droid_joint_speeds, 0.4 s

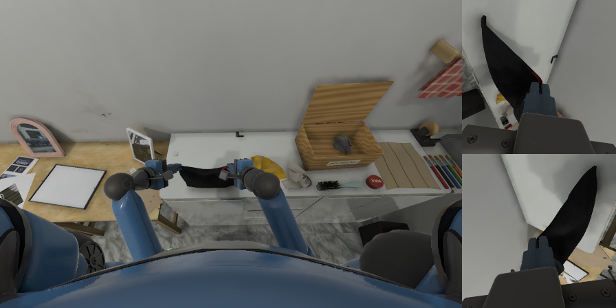R joints -31 -13 138 3 -77 111, 419 0 227, 61 43 -66, -73 0 -68, 3. L joints 24 -16 141 39 -93 71, 417 209 228, 62 -42 -66, 73 1 68, 3. Torso joints 717. Base. Head 0 58. Camera 97 -1 832, 53 0 -85, 0 -100 0

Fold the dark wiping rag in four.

[0.19, 0.24, -0.25, 0.22, -0.21, -0.07, 0.95, -0.16, 0.26, -0.24, -0.14, -0.13, 0.21, 0.95, 0.000, 0.000, 0.000, 0.000, 0.00, 0.00]
